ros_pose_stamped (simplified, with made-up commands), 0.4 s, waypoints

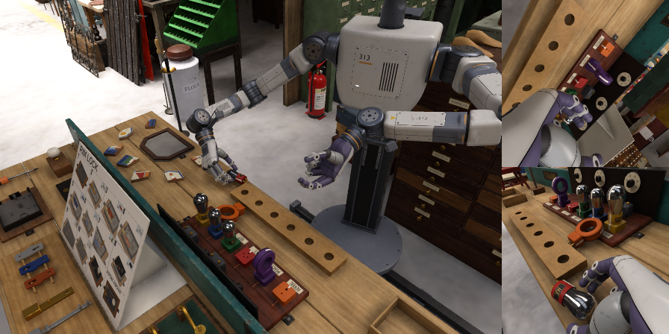R 483 -364 25, -19 64 -74, 97 26 -2, 51, tips 15 13 124, 24 80 125, 6 80 125, -10 41 66, -22 39 59. L 609 -40 240, 80 -55 24, -27 3 96, 45, tips 15 -17 124, 24 -76 125, 7 -77 126, -10 -40 66, -21 -39 59. Base. Camera 1260 206 794, -67 -42 -61, -49 87 -6
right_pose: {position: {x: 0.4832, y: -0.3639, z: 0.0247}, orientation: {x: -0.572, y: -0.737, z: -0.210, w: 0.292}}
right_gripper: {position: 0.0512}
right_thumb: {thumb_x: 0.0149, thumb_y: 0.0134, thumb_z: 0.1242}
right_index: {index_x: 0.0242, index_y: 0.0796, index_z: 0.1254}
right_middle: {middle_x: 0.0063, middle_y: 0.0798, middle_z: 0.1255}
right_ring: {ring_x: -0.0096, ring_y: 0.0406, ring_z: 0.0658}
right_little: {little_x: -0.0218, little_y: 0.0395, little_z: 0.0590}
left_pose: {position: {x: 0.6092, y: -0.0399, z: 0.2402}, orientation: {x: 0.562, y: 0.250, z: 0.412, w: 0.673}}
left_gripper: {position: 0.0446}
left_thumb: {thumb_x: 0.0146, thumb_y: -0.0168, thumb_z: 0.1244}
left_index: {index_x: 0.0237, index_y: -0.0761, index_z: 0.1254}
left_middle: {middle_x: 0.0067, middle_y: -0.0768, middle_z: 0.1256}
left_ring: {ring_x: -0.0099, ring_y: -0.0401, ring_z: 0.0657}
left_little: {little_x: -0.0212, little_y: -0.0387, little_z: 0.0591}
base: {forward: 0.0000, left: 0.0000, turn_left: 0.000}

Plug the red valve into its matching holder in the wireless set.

right_pose: {position: {x: 0.4840, y: -0.3633, z: 0.0237}, orientation: {x: -0.572, y: -0.737, z: -0.210, w: 0.291}}
right_gripper: {position: 0.0358}
right_thumb: {thumb_x: 0.0150, thumb_y: 0.0210, thumb_z: 0.1242}
right_index: {index_x: 0.0242, index_y: 0.0709, index_z: 0.1254}
right_middle: {middle_x: 0.0063, middle_y: 0.0710, middle_z: 0.1254}
right_ring: {ring_x: -0.0096, ring_y: 0.0405, ring_z: 0.0655}
right_little: {little_x: -0.0216, little_y: 0.0395, little_z: 0.0591}
left_pose: {position: {x: 0.6091, y: -0.0396, z: 0.2403}, orientation: {x: 0.562, y: 0.250, z: 0.411, w: 0.673}}
left_gripper: {position: 0.0449}
left_thumb: {thumb_x: 0.0148, thumb_y: -0.0161, thumb_z: 0.1243}
left_index: {index_x: 0.0237, index_y: -0.0762, index_z: 0.1253}
left_ring: {ring_x: -0.0100, ring_y: -0.0404, ring_z: 0.0655}
left_little: {little_x: -0.0209, little_y: -0.0387, little_z: 0.0591}
base: {forward: 0.0001, left: 0.0002, turn_left: 0.000}
